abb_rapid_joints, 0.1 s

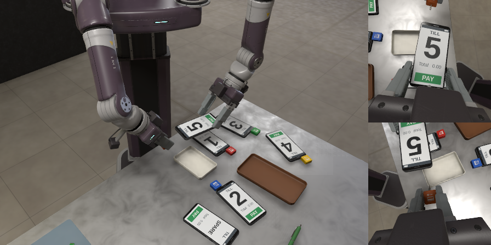R joints -13 89 -13 65 -136 -58 48, 514 48 957, -26 54 -80, 91 42 0, 25. L joints 23 65 3 114 -86 -38 -3, 423 197 956, 26 -55 -79, -91 -42 0, 67. Torso joints 888. Camera 1180 5 1592, -76 11 -65, 13 99 1
T_ROB_R: MoveAbsJ [-12.7,88.5,-13.5,65.0,-136.2,-58.0,47.6], vmax, fine, tool0;
T_ROB_R: g_MoveTo 24.8;
T_ROB_L: MoveAbsJ [23.3,65.1,2.8,114.0,-85.9,-37.8,-2.9], vmax, fine, tool0;
T_ROB_L: g_MoveTo 67.2;
Set_torso [888.2];

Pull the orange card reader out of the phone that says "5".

T_ROB_R: MoveAbsJ [-11.9,88.5,-13.3,65.2,-135.8,-57.5,47.8], vmax, fine, tool0;
T_ROB_R: g_MoveTo 13.5;
T_ROB_L: MoveAbsJ [21.7,65.0,3.3,113.9,-82.4,-37.9,-3.3], vmax, fine, tool0;
T_ROB_L: g_MoveTo 55.1;
